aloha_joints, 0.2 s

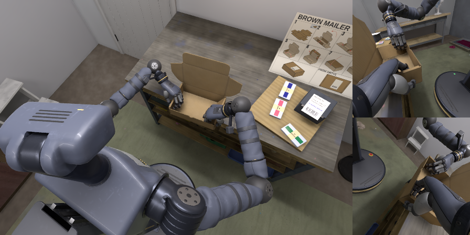R joints 39 37 -40 99 81 -89 -58, 464 -154 844, 2 -8 -100, -18 98 -8, 23, tips 18 31 122, 21 70 125, 4 69 124, -13 68 122, -27 70 109. L joints 36 18 -27 77 84 -100 -47, 461 86 831, -45 -17 -88, -6 99 -16, 10, tips 17 -43 121, 20 -64 124, 4 -73 124, -12 -68 121, -28 -86 110. Torso joints 670. Base. Camera 94 -258 1722, 32 29 -90, 49 -86 -11
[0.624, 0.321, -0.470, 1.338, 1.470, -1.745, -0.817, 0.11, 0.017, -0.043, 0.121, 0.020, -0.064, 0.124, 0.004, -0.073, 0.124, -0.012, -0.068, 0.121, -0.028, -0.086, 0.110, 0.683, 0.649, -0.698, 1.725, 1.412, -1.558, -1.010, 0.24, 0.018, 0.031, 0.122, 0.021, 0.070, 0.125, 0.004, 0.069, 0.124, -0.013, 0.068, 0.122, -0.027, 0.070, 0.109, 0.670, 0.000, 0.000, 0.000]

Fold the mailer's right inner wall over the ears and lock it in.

[0.629, 0.305, -0.476, 1.266, 1.477, -1.754, -0.811, 0.01, 0.017, -0.054, 0.117, 0.020, -0.062, 0.123, 0.004, -0.074, 0.124, -0.012, -0.068, 0.121, -0.027, -0.086, 0.110, 0.680, 0.642, -0.706, 1.693, 1.404, -1.552, -1.035, 0.05, 0.017, 0.046, 0.118, 0.021, 0.059, 0.122, 0.004, 0.066, 0.123, -0.013, 0.067, 0.122, -0.027, 0.069, 0.109, 0.668, 0.000, 0.000, -0.001]
